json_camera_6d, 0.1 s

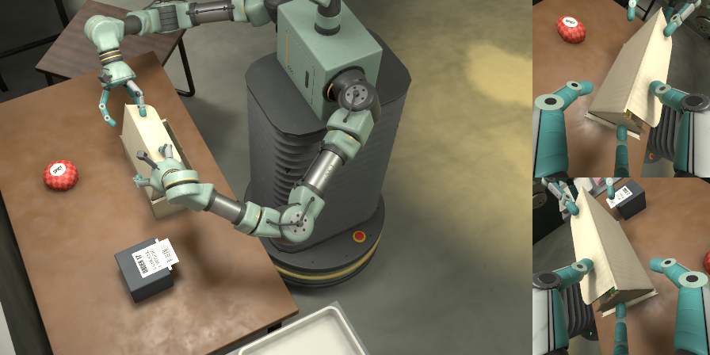R -373 -170 1760, 30 94 15, -72 12 68, 91, tips 0 -52 146, 46 26 147, -48 27 147. L -280 -19 1658, -39 -18 91, 20 -97 -11, 91, tips 0 53 147, 45 -27 147, -48 -26 146. Base. Camera 1553, 0 -56 -83
{"right": {"position": [-0.373, -0.170, 1.760], "rotation": [-0.628, 0.311, -0.713, -0.719, 0.121, 0.685], "gripper": 0.091, "thumb": [0.000, -0.052, 0.146], "index": [0.046, 0.026, 0.147], "middle": [-0.048, 0.027, 0.147]}, "left": {"position": [-0.280, -0.019, 1.658], "rotation": [-0.901, -0.139, -0.411, 0.199, -0.974, -0.106], "gripper": 0.091, "thumb": [0.000, 0.053, 0.147], "index": [0.045, -0.027, 0.147], "middle": [-0.048, -0.026, 0.146]}, "base": [0.000, 0.000, 0.000]}

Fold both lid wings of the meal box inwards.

{"right": {"position": [-0.354, -0.164, 1.774], "rotation": [-0.611, 0.333, -0.719, -0.732, 0.109, 0.673], "gripper": 0.087, "thumb": [0.000, -0.051, 0.147], "index": [0.046, 0.027, 0.147], "middle": [-0.046, 0.024, 0.147]}, "left": {"position": [-0.266, -0.021, 1.675], "rotation": [-0.905, -0.159, -0.393, 0.208, -0.974, -0.085], "gripper": 0.089, "thumb": [0.000, 0.052, 0.147], "index": [0.046, -0.027, 0.147], "middle": [-0.045, -0.023, 0.146]}, "base": [0.000, 0.000, 0.000]}
